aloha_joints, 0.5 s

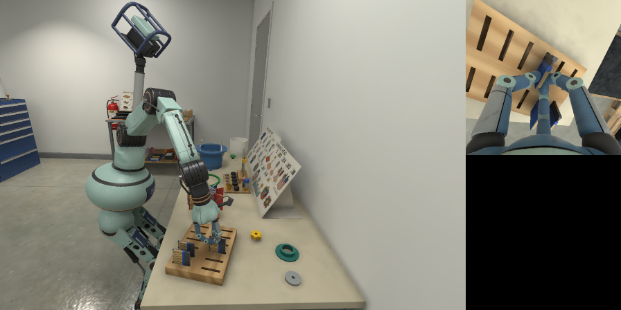R joints 53 46 77 26 42 34, 401 -504 83, 26 -6 -96, -24 -97 0, 2, tips 0 -13 145, 4 5 144, -6 5 143. Torso joints 247. Base. Camera 407 -1137 612, 7 94 -33, 100 -6 5
[0.934, 0.811, 1.337, 0.449, 0.737, 0.592, 0.01, 0.000, -0.013, 0.145, 0.004, 0.005, 0.144, -0.006, 0.005, 0.143, 0.247, 0.000, 0.000, 0.000]

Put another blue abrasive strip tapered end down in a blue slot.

[0.851, 0.644, 1.424, 0.275, 0.831, 0.182, 0.04, 0.000, 0.005, 0.136, -0.014, -0.008, 0.130, 0.010, -0.006, 0.131, 0.247, 0.000, 0.000, 0.000]
